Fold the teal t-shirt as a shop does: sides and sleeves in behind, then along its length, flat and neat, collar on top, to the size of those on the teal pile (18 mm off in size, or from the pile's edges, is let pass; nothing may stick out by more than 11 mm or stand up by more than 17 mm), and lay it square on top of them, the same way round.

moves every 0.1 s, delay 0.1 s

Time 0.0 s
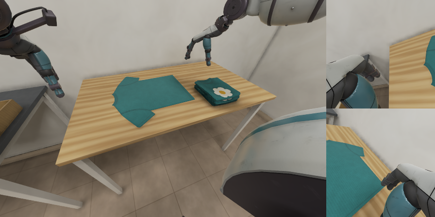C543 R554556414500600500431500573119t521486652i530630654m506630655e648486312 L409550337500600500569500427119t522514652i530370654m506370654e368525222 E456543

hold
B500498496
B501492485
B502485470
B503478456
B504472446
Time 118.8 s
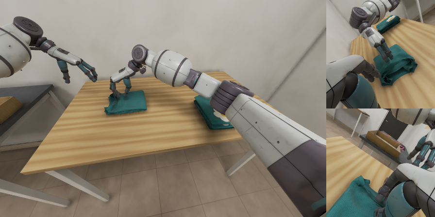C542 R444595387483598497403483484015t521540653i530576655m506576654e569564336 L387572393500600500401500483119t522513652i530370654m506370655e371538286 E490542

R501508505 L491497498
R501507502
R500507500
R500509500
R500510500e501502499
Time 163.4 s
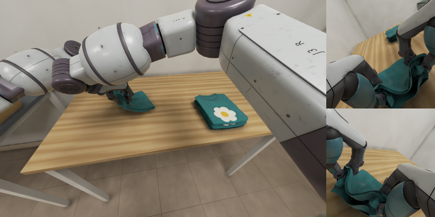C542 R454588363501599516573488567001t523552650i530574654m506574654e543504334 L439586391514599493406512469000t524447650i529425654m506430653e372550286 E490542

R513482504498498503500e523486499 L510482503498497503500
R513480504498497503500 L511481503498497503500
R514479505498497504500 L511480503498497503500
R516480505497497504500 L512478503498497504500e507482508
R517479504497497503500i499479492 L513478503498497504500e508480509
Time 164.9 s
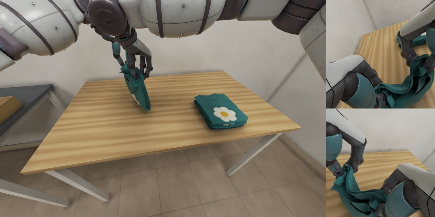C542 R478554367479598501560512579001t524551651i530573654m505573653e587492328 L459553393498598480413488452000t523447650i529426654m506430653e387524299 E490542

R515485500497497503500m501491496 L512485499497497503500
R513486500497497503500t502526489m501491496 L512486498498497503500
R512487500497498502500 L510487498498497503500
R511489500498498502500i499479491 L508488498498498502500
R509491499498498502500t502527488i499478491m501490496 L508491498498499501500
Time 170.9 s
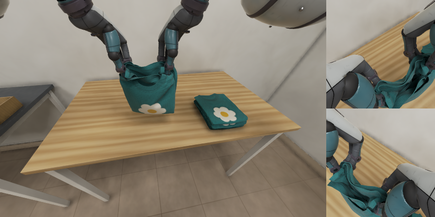C542 R508539342491595470464525590000t526550652i531572655m506570654e633505310 L473539337518595474495475403000t522447650i530427654m506430653e363503270 E490542

R500500500
hold
hold
hold
hold
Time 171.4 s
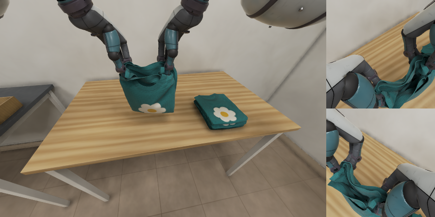C542 R508539342491595470464525590000t526550652i531572655m506570654e633505310 L473539337518595474495475403000t522447650i530427654m506430653e363503270 E490542

hold
hold
hold
hold
hold
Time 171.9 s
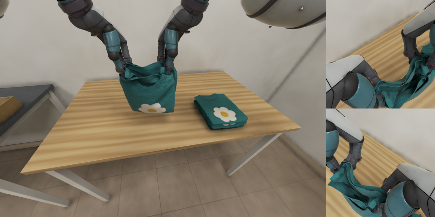C542 R508539342491595470464525590000t526550652i531572655m506570654e633505310 L473539337518595474495475403000t522447650i530427654m506430653e363503270 E490542

hold
B500498500
B500494500
B499490500
B499487500
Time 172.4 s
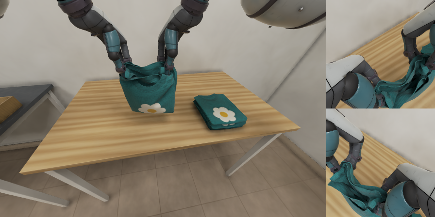C542 R508539342492595470464525590000t526550652i531572655m506570654e633505310 L473539337518595474495475403000t522447650i530427654m506430653e363503270 E490542

L502499500 B499483500
B499480501
B499477501
B499474501
B499472500
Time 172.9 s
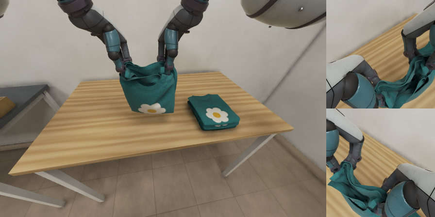C542 R508539342491595470464525590000t526550652i531572655m506570654e633505310 L473539337518595474495475403000t522447650i530427654m506430653e363503270 E490542

B498470501
B498467501
B498465501
B498464500
B498463501
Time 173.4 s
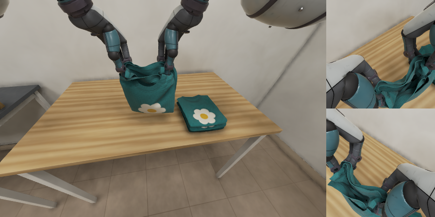C542 R508539342491595470464525590000t526550652i531572655m506570654e633505310 L473539337518595474495475403000t522447650i530427654m506430653e363503270 E490542

B498462501
B498461501
B498461501
B498461501
B498461501
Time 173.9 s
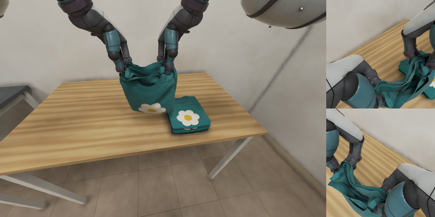C542 R508539342491595470464525590000t526550652i531572655m506570654e633505310 L473539337518595474495475403000t522447650i530427654m506430653e363503270 E490542

B498462501
B498464501
B499465500
B499467500
B498469501
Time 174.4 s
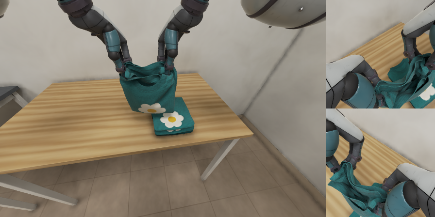C542 R508539342491595470464525590000t526550652i531572655m506570654e633505310 L473539337518595474495475403000t522447650i530427654m506430653e363503270 E490542

B498472501
B499474501
B499477500
B499480500
B499483500
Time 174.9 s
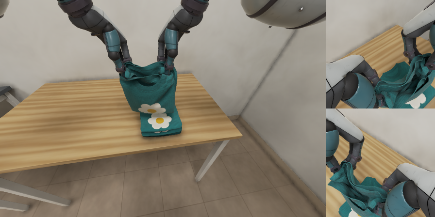C542 R508539342491595470464525590000t526550652i531572655m506570654e632505310 L473539337518595474495475403000t522447650i530427654m506430653e362503269 E490542

B499487501
B499490501
B500494500
hold
hold
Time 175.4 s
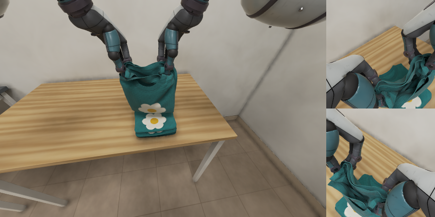C542 R508539342491595470464525590000t526550652i531572655m506570654e633505310 L473539337518595474495475403000t522447650i530427654m506430653e363503270 E490542

hold
hold
hold
hold
hold
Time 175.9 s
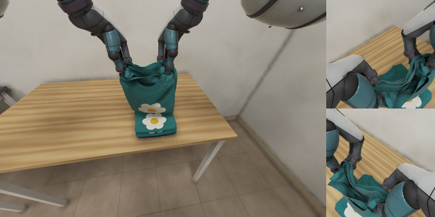C542 R508539342491595470464525590000t526550652i531572655m506570654e633505310 L473539337518595474495475403000t522447650i530427654m506430653e363503270 E490542

hold
hold
hold
hold
hold
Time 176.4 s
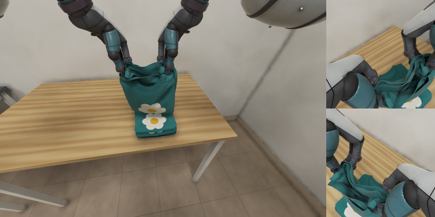C542 R508539342491595470464525590000t526550652i531572655m506570654e633505310 L473539337518595474495475403000t522447650i530427654m506430653e363503270 E490542

hold
R501500495499500500500 L502500495499500500500
R503501489 L503501489
R504501485498500500500 L504501485498500500500
R504501484498501500500 L505501484498500500500
R504503484497500499500 L505503485497500500500
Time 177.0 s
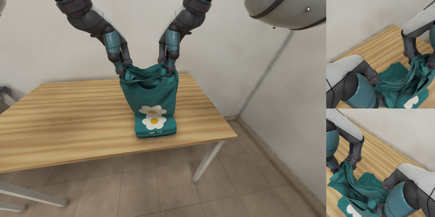C542 R509540338491594468464527589000t526550652i531572655m506570654e634506309 L474539333518594473495473404000t522447650i530427654m506430653e362503269 E490542

R504505485497500499500 L504505485497500499500
R504506486497500499500 L504506486497500499500
R504507487497500499500 L504507487497500499500e500498498
R504508489497500500500 L503508489497501500500e498500498
R503509491497500500500 L502509491497501500500
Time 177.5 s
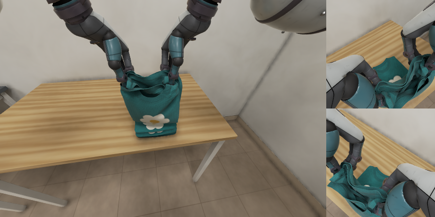C542 R511543329492593463465532588000t526550652i531572655m506570654e637508307 L477542325519593468494468405000t522447650i530427654m506430653e362504268 E490542

R502510493497500499500e504501498 L502510493497500500500
R501510495497500499500 L502510495497500499500
R501509497 L501509497
R501508498498500500500 L500508498498500500500
R500505499
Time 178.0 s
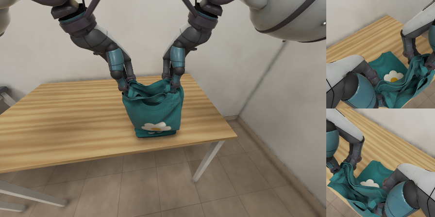C542 R512547326493591460465536587000t526550652i531572655m506570654e638509306 L478547322520591464493464407000t522447650i530427654m506430653e361506268 E490542

L501501500
hold
hold
hold
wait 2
R500502501499498500500 L500502499500498500500
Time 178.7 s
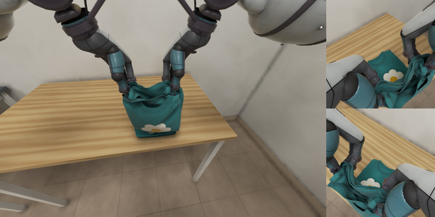C542 R512549326493591459465537586000t526550652i531572655m506570654e638510307 L478548321520591463494463407000t522447650i530427654m506430653e361507269 E490542

R500505502499496500500 L500505498499496500500
R499507504499495500500 L500507497498495499500
R498507505498494499500 L500507496498494499500
R498507504498494499500 L499507496498494500500
R499505504498495500500 L499506498498495500500
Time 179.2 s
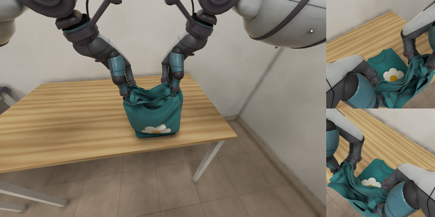C542 R512552327497590456458539582000t526550652i531572655m506570653e637512309 L478551320523590462501461408000t522447650i530427654m506430653e361507268 E490542

R499504506497498500500 L499504504497497499500
R499503509496500499500 L499503509496500499500
R498504513494501498500 L498505514495501499500
R497505516493501498500 L497506517493501498500e506504509
R497506517493501498500e488500509 L497506519492502498500e507505511
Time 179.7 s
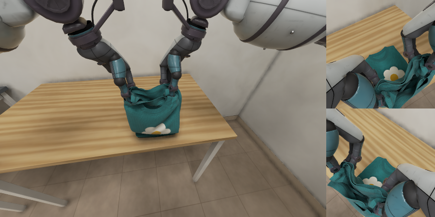C542 R511554332500586449457546578000t526550652i531572655m506570653e633514312 L477553324526586456503454411000t521447650i530427654m506430653e362510271 E490542

R497506518492501498500e488500509 L497507521492502498500e507506512
R497508519492502498500 L497508521492501497500
R497510519492502498500 L497510521492501497500
R497511519492502498500 L496512521492501498500
R497511518492501498500 L496512520492501499500t504475489
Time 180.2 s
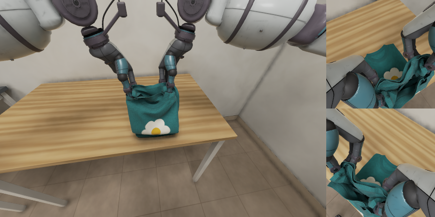C542 R510558341501577436461559571000t526550652i531572654m506569653e626516318 L476557334528577442498441420000t521447650i530427654m506430653e366514278 E490542

R498512517492501498500 L497511519493502498500
R498511515493501498500 L497511517494502498500i500521492
R498510513494501498500 L498511515494501499500
R498508510496501499500e491502506 L498509512495500499500e508503509
R499505506498501499500e497498502 L499505506m500509496
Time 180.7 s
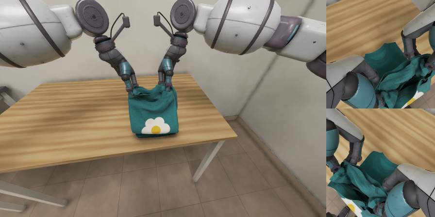C542 R509563349502568426465569563000t526550652i531572654m506569653e620519322 L474563343529568432494431428000t522447651i532428654m506430653e371519285 E490542

R500501502 L500501501
R500499499500500500500
Lt503474488i497521491
L500500500500501500500
hold
